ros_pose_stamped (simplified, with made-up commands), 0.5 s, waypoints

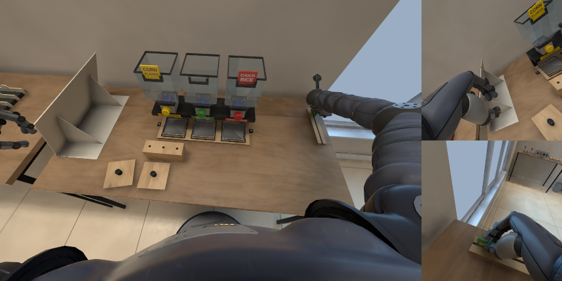R 590 -651 792, 40 -16 -90, -25 -97 6, 0, tips 15 39 125, 24 54 126, 6 54 126, -10 41 66, -21 39 60. L 399 411 1082, 25 -4 -97, -95 17 -26, 18, tips 15 -30 124, 23 -63 125, 6 -64 125, -10 -40 66, -21 -39 60. Base. Camera 117 -11 1406, 52 -8 -85, -16 -99 0
right_pose: {position: {x: 0.5897, y: -0.6508, z: 0.7917}, orientation: {x: 0.968, y: -0.117, z: 0.216, w: 0.059}}
right_gripper: {position: 0.0004}
right_thumb: {thumb_x: 0.0151, thumb_y: 0.0389, thumb_z: 0.1253}
right_index: {index_x: 0.0241, index_y: 0.0544, index_z: 0.1259}
right_middle: {middle_x: 0.0063, middle_y: 0.0543, middle_z: 0.1259}
right_ring: {ring_x: -0.0095, ring_y: 0.0405, ring_z: 0.0657}
right_little: {little_x: -0.0210, little_y: 0.0388, little_z: 0.0598}
left_pose: {position: {x: 0.3994, y: 0.4107, z: 1.0822}, orientation: {x: -0.637, y: 0.759, z: -0.099, w: 0.084}}
left_gripper: {position: 0.0182}
left_thumb: {thumb_x: 0.0151, thumb_y: -0.0302, thumb_z: 0.1242}
left_index: {index_x: 0.0232, index_y: -0.0631, index_z: 0.1248}
left_middle: {middle_x: 0.0057, middle_y: -0.0638, middle_z: 0.1248}
left_ring: {ring_x: -0.0096, ring_y: -0.0402, ring_z: 0.0659}
left_little: {little_x: -0.0215, little_y: -0.0388, little_z: 0.0598}
base: {forward: 0.0000, left: 0.0000, turn_left: 0.000}

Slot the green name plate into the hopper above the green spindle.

right_pose: {position: {x: 0.5901, y: -0.6509, z: 0.8006}, orientation: {x: 0.968, y: -0.116, z: 0.215, w: 0.059}}
right_gripper: {position: 0.0000}
right_thumb: {thumb_x: 0.0210, thumb_y: 0.0799, thumb_z: 0.1016}
right_index: {index_x: 0.0190, index_y: 0.0358, index_z: 0.1161}
right_middle: {middle_x: 0.0043, middle_y: 0.0363, middle_z: 0.1139}
right_ring: {ring_x: -0.0105, ring_y: 0.0405, ring_z: 0.0605}
right_little: {little_x: -0.0201, little_y: 0.0398, little_z: 0.0545}
left_pose: {position: {x: 0.4000, y: 0.4108, z: 1.0817}, orientation: {x: -0.637, y: 0.761, z: -0.095, w: 0.077}}
left_thumb: {thumb_x: 0.0150, thumb_y: -0.0303, thumb_z: 0.1242}
left_index: {index_x: 0.0231, index_y: -0.0631, index_z: 0.1248}
left_middle: {middle_x: 0.0059, middle_y: -0.0646, middle_z: 0.1247}
left_ring: {ring_x: -0.0097, ring_y: -0.0402, ring_z: 0.0655}
left_little: {little_x: -0.0207, little_y: -0.0389, little_z: 0.0582}
base: {forward: -0.0001, left: 0.0000, turn_left: 0.000}
